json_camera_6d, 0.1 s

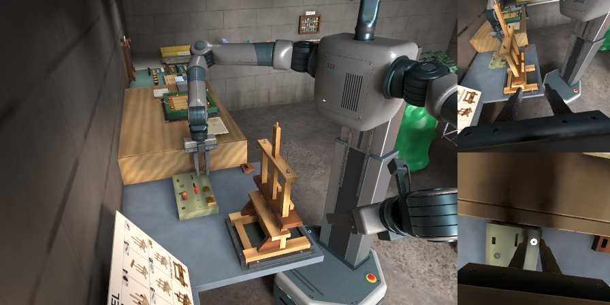R -112 85 1287, 3 86 50, 97 -15 21, 30. L 271 147 709, -17 21 96, 97 -16 21, 60. Base. Camera 759, -3 -86 -50
{"right": {"position": [-0.112, 0.085, 1.287], "rotation": [-0.255, -0.482, 0.838, 0.967, -0.151, 0.207], "gripper": 0.030}, "left": {"position": [0.271, 0.147, 0.709], "rotation": [-0.195, -0.966, 0.172, 0.965, -0.158, 0.208], "gripper": 0.060}, "base": [0.000, 0.000, 0.000]}

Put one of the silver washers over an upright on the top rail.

{"right": {"position": [-0.112, 0.085, 1.287], "rotation": [-0.255, -0.482, 0.838, 0.967, -0.151, 0.207], "gripper": 0.030}, "left": {"position": [0.271, 0.147, 0.709], "rotation": [-0.194, -0.966, 0.172, 0.965, -0.157, 0.208], "gripper": 0.060}, "base": [0.000, 0.000, 0.000]}
